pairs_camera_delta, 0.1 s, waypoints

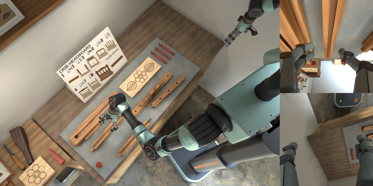R 549 -319 1281, 0 36 93, -83 52 -20, 126, tips 0 -75 146, 12 74 147, -12 74 147. L -194 200 1339, -32 68 65, 76 60 -25, 53, tips 0 36 146, 12 -35 147, -12 -35 147. Base. Camera 1415, 0 -36 -93

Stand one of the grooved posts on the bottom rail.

R: position x=+0 y=+0 z=+0 rotation rx=+0.0 ry=-0.1 rz=+0.0 | L: position x=+32 y=-20 z=+17 rotation rx=-6.4 ry=-5.8 rz=+1.2 grip=+1 thumb thumb_x=+0 thumb_y=+0 thumb_z=+0 index index_x=+0 index_y=+0 index_z=+0 middle middle_x=+0 middle_y=+0 middle_z=+0 | base forward=+0 left=+0 turn_left=+0.0
